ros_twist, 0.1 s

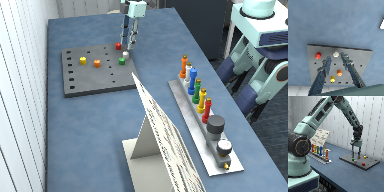R 611 37 94, 19 8 -98, -39 92 0, 40. Base. Camera 794 1314 834, -15 -77 -62, -98 20 -1

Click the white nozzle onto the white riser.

twist: {linear: {x: 0.001, y: -0.002, z: -0.006}, angular: {x: 0.00, y: 0.00, z: 0.00}}
gripper: {position: 0.040}
cmd_vel: {linear: {x: 0.000, y: 0.000}, angular: {z: 0.00}}
